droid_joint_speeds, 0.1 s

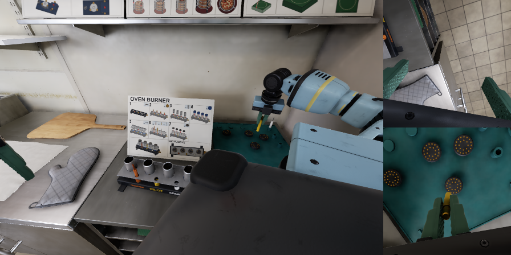R joints 106 124 -83 105 84 -90 -122, 166 -708 174, 4 -18 -98, -97 -23 0, 10. L joints 143 16 -99 90 -57 91 -108, 431 31 339, 0 0 -100, 0 100 0, 110. Torso joints 471. Base. Head -55 36. Camera 120 -72 537, 46 -66 -59, -82 -57 0

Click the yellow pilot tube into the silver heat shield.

[0.00, -0.18, 0.15, 0.72, 0.09, -0.18, 0.78, 1.00, 0.04, 0.00, 0.02, -0.01, 0.01, 0.02, 0.01, 0.00, -0.008, 0.000, 0.000, 0.00, 0.00, 0.00]
